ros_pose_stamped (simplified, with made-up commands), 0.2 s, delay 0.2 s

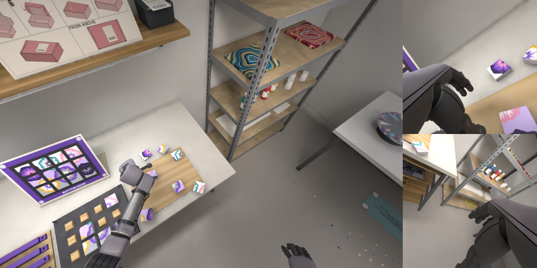R 213 -319 182, 0 -16 -99, 98 18 -3, 96, tips 15 -12 123, 26 105 124, 5 106 125, -16 106 122, -40 102 103. L 462 418 87, -1 0 -100, -60 -80 0, 65, tips 15 -7 124, 24 -86 125, 5 -87 125, -11 -40 66, -27 -37 59. Base. Camera 228 14 956, 52 11 -85, 21 -98 0
right_pose: {position: {x: 0.2135, y: -0.3186, z: 0.1817}, orientation: {x: 0.637, y: 0.766, z: -0.062, w: 0.053}}
right_gripper: {position: 0.0960}
right_thumb: {thumb_x: 0.0151, thumb_y: -0.0121, thumb_z: 0.1231}
right_index: {index_x: 0.0259, index_y: 0.1054, index_z: 0.1244}
right_middle: {middle_x: 0.0050, middle_y: 0.1064, middle_z: 0.1253}
right_ring: {ring_x: -0.0161, ring_y: 0.1062, ring_z: 0.1217}
right_little: {little_x: -0.0397, little_y: 0.1020, little_z: 0.1032}
left_pose: {position: {x: 0.4617, y: 0.4176, z: 0.0872}, orientation: {x: 0.950, y: -0.314, z: -0.004, w: 0.001}}
left_gripper: {position: 0.0646}
left_thumb: {thumb_x: 0.0146, thumb_y: -0.0069, thumb_z: 0.1244}
left_index: {index_x: 0.0241, index_y: -0.0863, index_z: 0.1253}
left_middle: {middle_x: 0.0050, middle_y: -0.0866, middle_z: 0.1254}
left_ring: {ring_x: -0.0113, ring_y: -0.0400, ring_z: 0.0658}
left_little: {little_x: -0.0270, little_y: -0.0372, little_z: 0.0592}
base: {forward: 0.0000, left: 0.0000, turn_left: 0.000}

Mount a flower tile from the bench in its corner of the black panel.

right_pose: {position: {x: 0.2134, y: -0.3186, z: 0.1816}, orientation: {x: 0.637, y: 0.767, z: -0.062, w: 0.052}}
right_thumb: {thumb_x: 0.0150, thumb_y: -0.0120, thumb_z: 0.1231}
right_ring: {ring_x: -0.0161, ring_y: 0.1062, ring_z: 0.1218}
left_pose: {position: {x: 0.4860, y: 0.4042, z: 0.0874}, orientation: {x: 0.952, y: -0.305, z: 0.000, w: -0.001}}
left_gripper: {position: 0.0650}
left_thumb: {thumb_x: 0.0147, thumb_y: -0.0067, thumb_z: 0.1244}
left_index: {index_x: 0.0239, index_y: -0.0861, index_z: 0.1252}
left_middle: {middle_x: 0.0050, middle_y: -0.0862, middle_z: 0.1255}
left_ring: {ring_x: -0.0113, ring_y: -0.0400, ring_z: 0.0659}
left_little: {little_x: -0.0270, little_y: -0.0372, little_z: 0.0593}
